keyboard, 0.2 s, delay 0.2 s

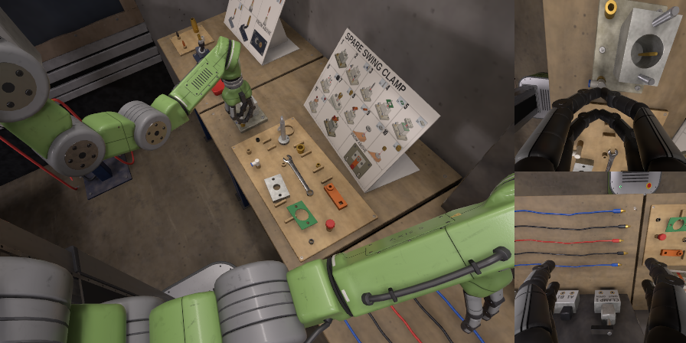R 234 548 120, 0 100 0, -46 0 89, 126, tips 18 -74 147, 18 74 147, -18 74 147, -18 -74 147. L -153 746 720, 0 100 0, 84 0 54, 0, tips 18 5 147, 18 -4 147, -18 -6 146, -18 4 146. Base. Camera 817, -11 83 54, 99 14 0

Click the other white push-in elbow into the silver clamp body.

L> d4 s18 q20 z34 thumb 0 9 1 index 0 -11 2 middle 0 -9 1 ring 0 11 1
